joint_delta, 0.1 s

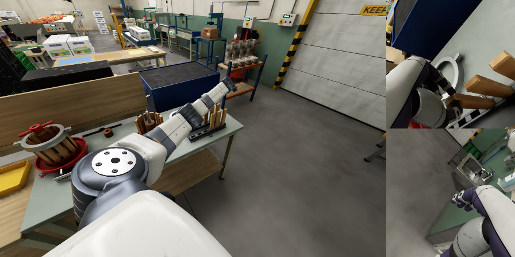R joints 112 67 -60 90 -96 106 -159, 491 -426 548, 0 0 -100, 100 0 0, 96, tips 15 -12 123, 21 106 124, 4 106 125, -13 107 122, -28 104 102. L joints 66 30 -29 34 -1 -93 62, 649 566 150, -24 4 -97, -17 -99 0, 8, tips 15 -30 124, 15 -62 126, 7 -43 74, -10 -40 66, -22 -39 60. Torso joints 732. Head 50 43. Camera 104 64 650, 48 56 -68, 76 -65 0

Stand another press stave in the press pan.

R500500500501500500500500 L493499501498500507505495t500497500i501506500m500500499r500500500l500500499 E499500
